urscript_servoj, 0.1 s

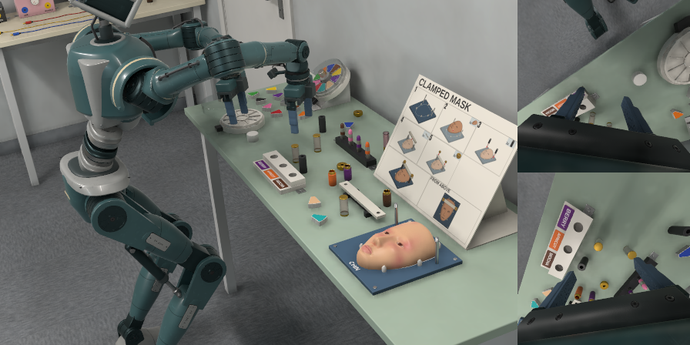R joints -41 125 34 102 -67 73 -100, 446 -348 131, 1 0 -100, 77 64 1, 104. L joints 91 -17 -82 83 -95 94 -131, 320 -194 133, 6 -8 -99, 77 63 0, 67. Torso joints 315. Base. Camera -471 -2072 1024, 36 81 -47, 88 -45 -11
servoj([-0.7183, 2.1752, 0.5859, 1.7821, -1.1702, 1.2670, -1.7413]) # right
rq_move(14) # right
servoj([1.5813, -0.2988, -1.4232, 1.4509, -1.6554, 1.6438, -2.2845]) # left
rq_move(100) # left
set_torso([0.315])
set_base([0.000, 0.000, 0.0000])

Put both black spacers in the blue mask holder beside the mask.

servoj([-0.7176, 2.1754, 0.5859, 1.7830, -1.1703, 1.2672, -1.7403]) # right
servoj([1.5814, -0.2981, -1.4230, 1.4525, -1.6554, 1.6438, -2.2836]) # left
set_base([0.004, 0.007, -0.0068])
